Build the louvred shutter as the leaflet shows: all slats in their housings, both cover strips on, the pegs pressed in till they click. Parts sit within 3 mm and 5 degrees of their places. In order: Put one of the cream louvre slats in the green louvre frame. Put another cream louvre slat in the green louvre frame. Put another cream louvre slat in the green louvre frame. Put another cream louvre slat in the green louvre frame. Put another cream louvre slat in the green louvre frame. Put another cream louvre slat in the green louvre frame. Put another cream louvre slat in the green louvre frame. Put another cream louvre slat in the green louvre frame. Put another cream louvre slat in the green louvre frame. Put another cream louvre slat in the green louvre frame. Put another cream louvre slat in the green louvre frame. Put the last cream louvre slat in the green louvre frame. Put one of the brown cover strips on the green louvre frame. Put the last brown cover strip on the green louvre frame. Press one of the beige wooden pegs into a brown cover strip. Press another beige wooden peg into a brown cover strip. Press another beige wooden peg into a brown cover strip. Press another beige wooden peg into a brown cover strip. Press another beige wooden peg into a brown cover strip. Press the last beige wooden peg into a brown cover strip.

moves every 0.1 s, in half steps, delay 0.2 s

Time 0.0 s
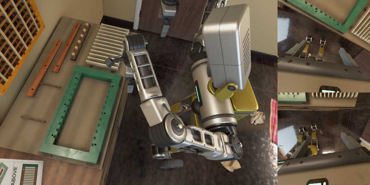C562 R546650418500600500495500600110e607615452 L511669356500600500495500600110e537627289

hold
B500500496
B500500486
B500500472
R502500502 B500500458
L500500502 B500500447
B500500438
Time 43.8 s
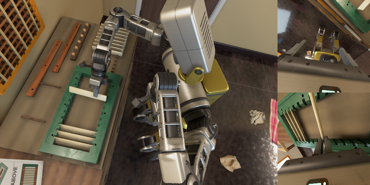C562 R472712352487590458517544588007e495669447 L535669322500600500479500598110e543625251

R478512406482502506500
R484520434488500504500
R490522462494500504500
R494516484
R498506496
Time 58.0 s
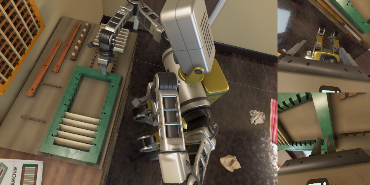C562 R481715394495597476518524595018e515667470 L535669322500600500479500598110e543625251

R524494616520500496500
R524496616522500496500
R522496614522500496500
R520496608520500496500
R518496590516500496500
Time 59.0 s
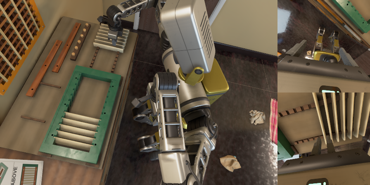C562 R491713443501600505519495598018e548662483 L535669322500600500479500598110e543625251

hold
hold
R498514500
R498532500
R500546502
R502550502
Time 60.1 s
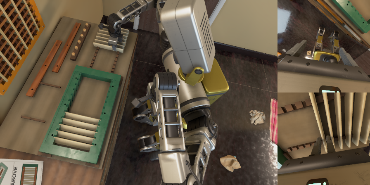C562 R491726444501600506519494598018e548662483 L535669322500600500479500598110e543625251

hold
hold
R500500500500500500482
hold
hold
hold
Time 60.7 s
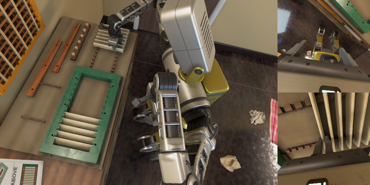C562 R491727444501600506519494598007e548662483 L535669322500600500479500598110e543625251

R500488500
R500466498
R498442488
R494426470496500500500
R488436444490500502500
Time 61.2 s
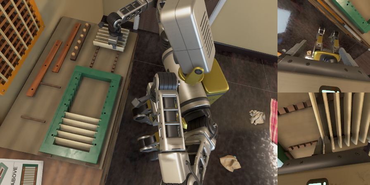C562 R491722444501600506519494598007e548662483 L535669322500600500479500598110e543625251

R482466416484500504500
R478490396480500506500
R476500388478500506500
R476502388478500506500e434504476 Le500500500
R476504390478500506500
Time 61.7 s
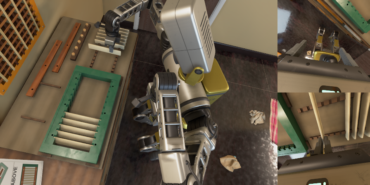C562 R487711424497600493519507598007e538663481 L535669322500600500479500598110e543625251

R476502390478502506500
R478502390478502506500
R476502390476500508500
R476502390476500508500
R476502390478502506500
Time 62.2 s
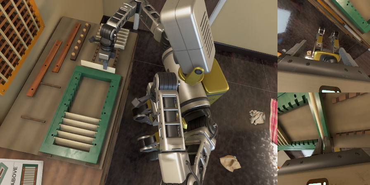C562 R480712394492596474519527595007e519665473 L535669322500600500479500598110e543625251

R476502390478500506500e442512446
R476500390478500508500e446510444
R476500392478502508500e450516440
R476504394478502506500e456522442
R478510402480500506500e462520442
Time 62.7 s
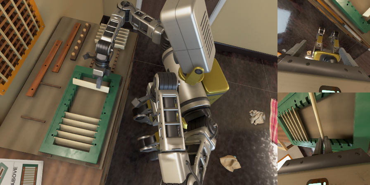C562 R474712364487589456517546587007e503668459 L535670322500600500479500598110e543625251

R482516422486500506500
R488522450
R492520476
R496510492498500500500
hold
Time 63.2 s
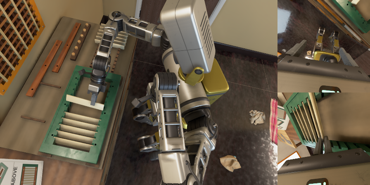C562 R470716344484582445515557581007e494674445 L535669322500600500479500598110e543625251

hold
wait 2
R500506496
R498514490
R498516488502500500500
R498514492
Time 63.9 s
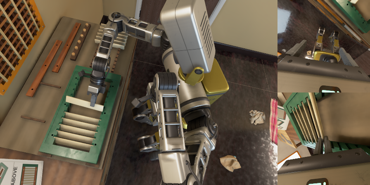C562 R470717343484582445515557580007e493675444 L535669322500600500479500598110e543625251

R504508494
R510502496
R508500498498498498500
R502502498498496494500
R500504496498494492500
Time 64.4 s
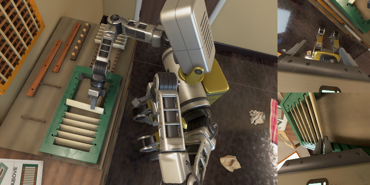C562 R470720341484582445515557581007e492676442 L535669322500600500479500598110e543625251

R500506494500496494500
R498514490500498496500
R496522486
R496526482
R496526482
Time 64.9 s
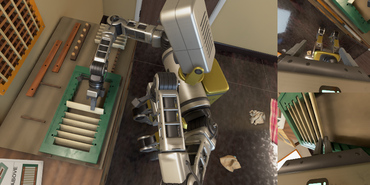C562 R470722339489582444516557581007e492677440 L535669322500600500479500598110e543625251

R498520488
R498512492
hold
hold
R500500500
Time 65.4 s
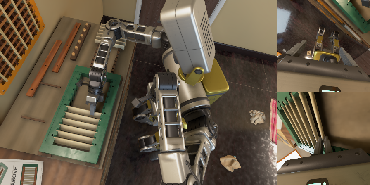C562 R469727336489582444516557581007e491680437 L535669322500600500479500598110e543625251

hold
R500500500500500500511
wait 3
R500498502
R502480514
R506462530
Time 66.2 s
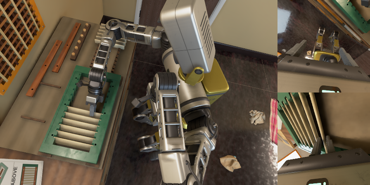C562 R469727335489582444515557581018e491680436 L535669322500600500479500598110e543625251

R510452558504500500500
R516454582510500498500
R520470600514500496500
R522488610518500496500
R522498614520500496500
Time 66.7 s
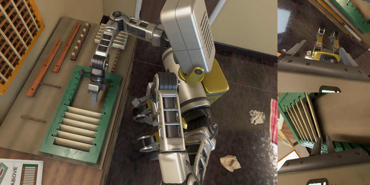C562 R472717350490585448516553583018e495675446 L535669322500600500479500598110e543625251

R524498614522498496500
R524498614522498496500
R524498614520500494500
R522496616520500494500
R522496616522500496500
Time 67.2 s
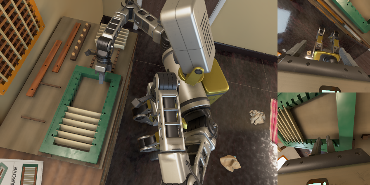C562 R478716380493593464517537591018e509669465 L535669322500600500479500598110e543625251

R522496616522500496500
R524496616522500496500
R524496616522500496500
R524496614522500496500
R522496614520500494500
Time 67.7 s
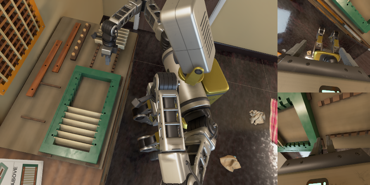C562 R484715411496598482518519597018e528665478 L535669322500600500479500598110e543625251

R522496616520500494500
R522496612520500496500e564494516
R520496600520500496500e556496510
R514496576514500498500e540500506
R510498552510500498500
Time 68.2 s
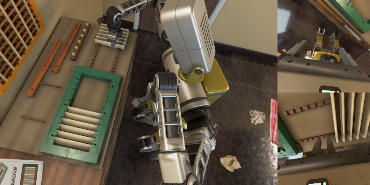C562 R490714441500600500519501598018e547662483 L535669322500600500479500598110e543625251

R506500526
R502500508
R500500500502500500500
hold
hold
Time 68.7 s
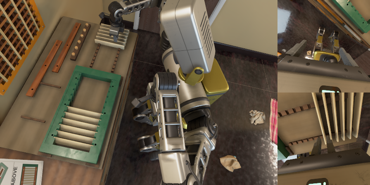C562 R492713450501600505518494598018e554662484 L535669322500600500479500598110e543625251

hold
R498514500
R498532502
R500546502
R502550502
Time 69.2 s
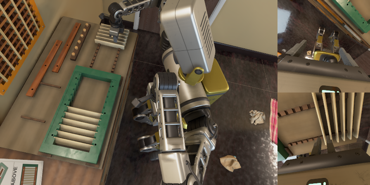C562 R492715450501600506518494598018e553662484 L535669322500600500479500598110e543625251

R502542502
R500532502
R500520500
R500510500
R500504500
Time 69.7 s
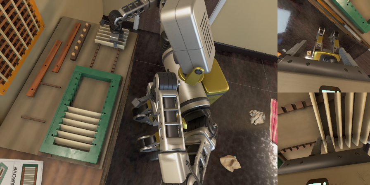C562 R492726451501600506518494598018e553661484 L535669322500600500479500598110e543625251

hold
hold
R500500500500500500482
hold
hold
hold
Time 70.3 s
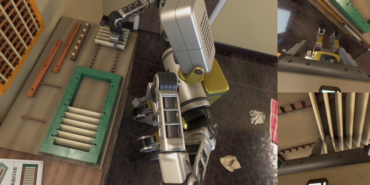C562 R492727451501600506518494598007e553661484 L535669322500600500479500598110e543625251

R500496500
R500476498
R498454494
R496434480498500500500
R492426462494500502500
R484448432488500504500
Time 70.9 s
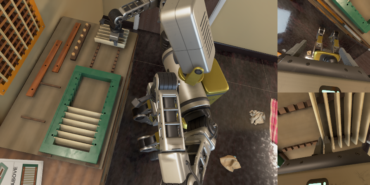C562 R492722450501600506518494598007e553661484 L535669322500600500479500598110e543625251

R480480404482500504500
R478498392478500504500
R476502390478502506500
R476502390478502506500
R478502390478500506500
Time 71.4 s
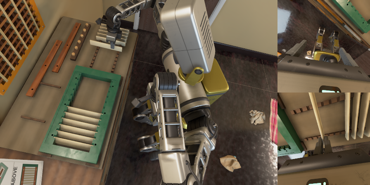C562 R488711431498600494518506598007e542663482 L535669322500600500479500598110e543625251

R478502390476500508500e438504476
R476502390476500508500e438502474
R476502392478500506500
R476502392478500506500
R476502392478502508500
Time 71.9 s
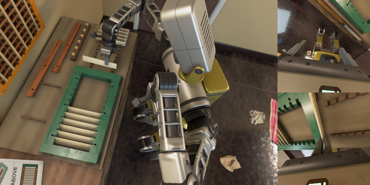C562 R482712401492596474518527594007e525664476 L535669322500600500479500598110e543625251

R476500392478502508500
R476500390478500506500
R476502392478500506500e444514444
R478506400478500506500
R480512412482502506500
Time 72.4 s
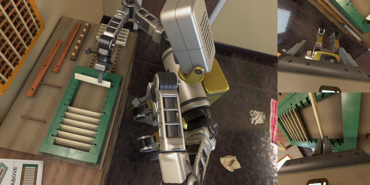C562 R476712372487589456517546587007e507669463 L535669322500600500479500598110e543625251

R486520438490502504500
R492522464496500504500
R494516486498500502500
R498506496
hold
